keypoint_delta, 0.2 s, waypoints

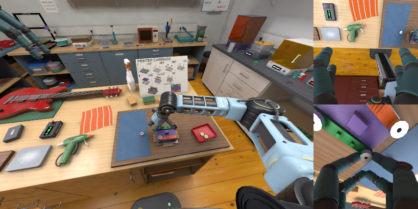R -3 497 333, -22 96 19, -65 0 -76, 15, tips 18 -15 131, 19 16 131, -19 6 127, -19 -6 127. L -372 97 282, 0 100 0, 98 0 17, 112, tips 19 66 131, 19 -66 131, -19 -66 131, -19 66 131. Base. Head -10 45. Camera 1448, 0 71 70, 100 0 0

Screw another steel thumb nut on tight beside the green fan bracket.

R495500495511499501521499533t500513495i500480491m500489495r500511495 L500500500500500500500500500 B500500500
